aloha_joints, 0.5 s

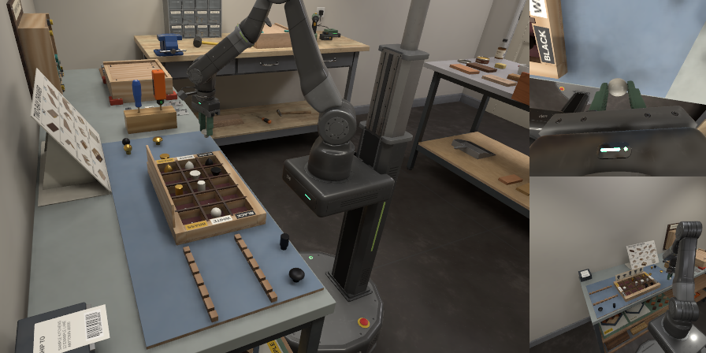R joints 36 36 95 0 49 -50, 387 -317 74, 0 0 -100, 24 -97 0, 34. Torso joints 476. Base. Camera 781 896 660, -40 -75 -52, -90 44 6
[0.624, 0.626, 1.665, 0.000, 0.849, -0.871, 0.31, 0.476, 0.000, 0.000, 0.000]

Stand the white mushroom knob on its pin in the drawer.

[0.390, 0.531, 1.754, 0.005, 0.854, -0.785, 0.00, 0.476, 0.000, 0.000, 0.000]
